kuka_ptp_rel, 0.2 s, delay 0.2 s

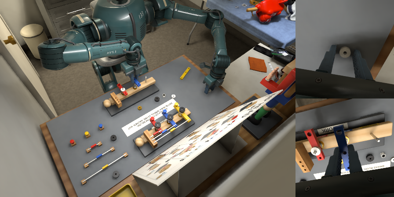R joints 120 35 -108 132 109 -75 90, 302 -101 987, 0 0 -100, 0 100 0, 15. L joints 86 44 -94 86 -92 84 -139, 520 248 884, 0 0 -100, 1 100 0, 35. Torso joints 366. Base. Camera 857 -430 1699, -48 36 -80, 58 82 2

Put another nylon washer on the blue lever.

R: PTP_REL {A1 -0.85, A2 -0.29, A3 -0.69, A4 0.15, A5 -1.36, A6 0.64, A7 0.53}
R: GRIP(0.0)
